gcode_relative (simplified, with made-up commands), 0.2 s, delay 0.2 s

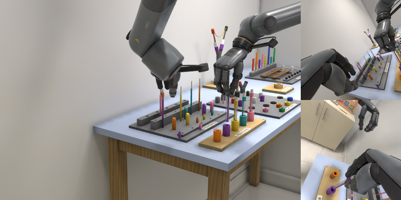R 407 -148 154, 2 3 -100, 47 88 4, 4, tips 16 36 124, 24 56 124, 6 57 125, -13 41 60. L 487 87 207, 17 -48 -86, -50 71 -50, 14, tips 17 -32 124, 25 -62 124, 6 -62 125, -14 -63 121. Camera -12 1062 491, 48 -83 -28, -87 -50 -1

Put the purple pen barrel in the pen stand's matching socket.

T1 G91 G1 X-0.6 Y0.5 Z-6.5 A-1.1 B-1.0 C0.0 S0.0
T2 G91 G1 X0.0 Y0.0 Z0.0 A0.0 B0.0 C0.0 S13.8
